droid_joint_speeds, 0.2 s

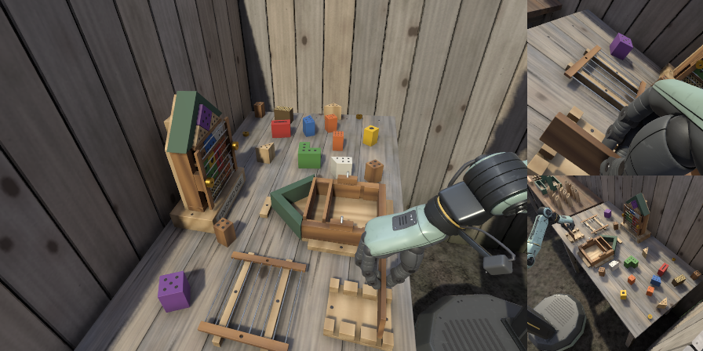R joints -21 3 113 -21 -85 33, 561 120 119, 0 1 -100, 96 -28 0, 3, tips 19 46 148, 30 68 149, 8 68 150, -13 51 68. Torso joints 763. Base. Camera 738 463 637, 6 -80 -59, -99 -1 -10

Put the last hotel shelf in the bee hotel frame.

[0.47, -0.13, 0.35, 0.18, -0.08, -0.47, 1.00, 0.000, 0.000, 0.000, 0.000, 0.000, 0.000, 0.000, 0.000, 0.000, 0.000, 0.000, 0.000, 0.000, 0.000, 0.000, 0.00]
